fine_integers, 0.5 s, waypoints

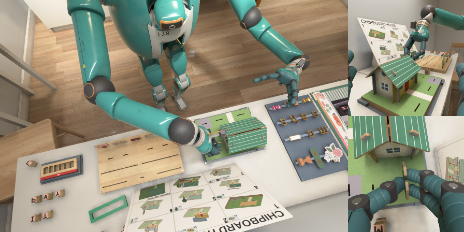R 606 -76 894, 23 48 -85, 94 -32 8, 0, tips 0 -8 145, 12 6 146, -12 7 146. L 547 214 950, 27 -95 18, -96 -28 -5, 126, tips 0 76 146, 12 -74 147, -12 -74 147. Base. Camera 657 -251 1524, -33 14 -93, 47 88 -3
60644,-7623,89434,-22510,-16535,-7141,0,0,-792,14473,1151,641,14600,-1152,703,14606,54711,21396,95001,12364,-9820,15459,12610,0,7551,14562,1151,-7407,14671,-1151,-7410,14663,0,0,0

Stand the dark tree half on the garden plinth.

60640,-7616,88926,-22580,-16459,-7159,0,0,412,13972,1151,-259,14300,-1152,-197,14205,54710,21397,94997,12364,-9819,15458,12592,0,7051,14562,1151,-7007,14671,-1152,-7010,14663,1,-1,-1
